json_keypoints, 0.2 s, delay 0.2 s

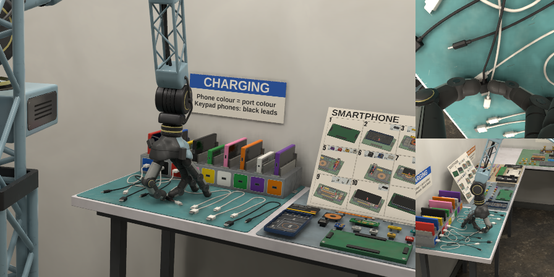R 594 -274 9, -4 2 -100, 71 -71 -4, 9, tips 0 -18 157, 30 119 161, 0 14 160, -30 119 162. Camera -938 -542 495, 97 10 -20, 12 -99 5
{"arm": {"points": [598.9, -276.4, 128.6, 583.8, -263.5, 9.3, 604.5, -284.1, 8.0], "thumb": [0.0, -18.1, 156.9], "index": [30.3, 119.4, 161.1], "middle": [0.0, 14.4, 159.7], "ring": [-30.3, 118.7, 161.9]}}

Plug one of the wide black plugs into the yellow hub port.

{"arm": {"points": [598.5, -276.6, 129.6, 585.0, -265.7, 10.4, 599.2, -279.7, 9.2], "thumb": [0.0, -14.2, 155.0], "index": [30.3, 110.5, 167.9], "middle": [0.0, 6.9, 156.2], "ring": [-30.3, 109.7, 168.7]}}
